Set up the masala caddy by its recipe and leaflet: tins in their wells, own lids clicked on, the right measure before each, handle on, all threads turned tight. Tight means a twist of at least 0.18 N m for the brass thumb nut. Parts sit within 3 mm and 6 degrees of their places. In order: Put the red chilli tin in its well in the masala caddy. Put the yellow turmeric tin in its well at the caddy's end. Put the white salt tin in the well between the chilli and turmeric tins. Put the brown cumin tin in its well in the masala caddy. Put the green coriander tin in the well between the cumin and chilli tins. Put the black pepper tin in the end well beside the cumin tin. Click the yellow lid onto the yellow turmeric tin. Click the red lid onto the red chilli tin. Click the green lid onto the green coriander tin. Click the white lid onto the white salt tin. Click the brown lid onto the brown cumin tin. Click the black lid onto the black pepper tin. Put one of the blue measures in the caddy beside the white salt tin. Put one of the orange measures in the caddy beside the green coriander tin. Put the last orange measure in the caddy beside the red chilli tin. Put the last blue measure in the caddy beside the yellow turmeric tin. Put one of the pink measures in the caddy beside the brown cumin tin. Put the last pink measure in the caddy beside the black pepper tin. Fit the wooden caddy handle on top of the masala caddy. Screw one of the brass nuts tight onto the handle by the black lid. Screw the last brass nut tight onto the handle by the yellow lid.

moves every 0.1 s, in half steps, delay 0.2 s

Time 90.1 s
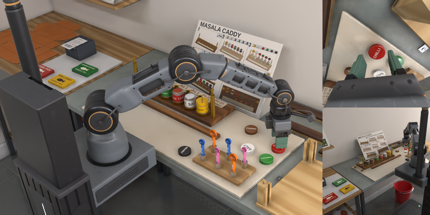C533 R579763584500600500499500400056e503675580

R500518500
hold
R500502500500498500500
hold
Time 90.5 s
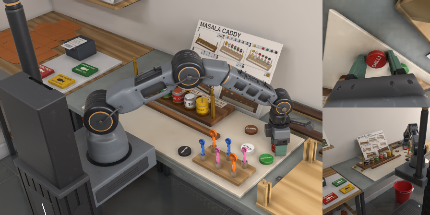C533 R579767584500600500499500400056e504677580

hold
R500502500500500500460
R500502500500500500460
R500500500500500500460
hold
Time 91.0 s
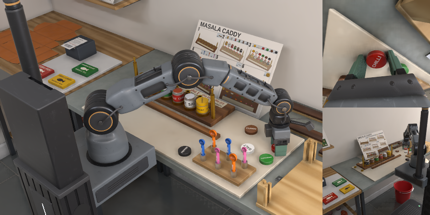C533 R579767584500600500500500400053e504677580

R500500500500500500460
R500500500500500500490
R500496500500500500490
R500474500500500500490
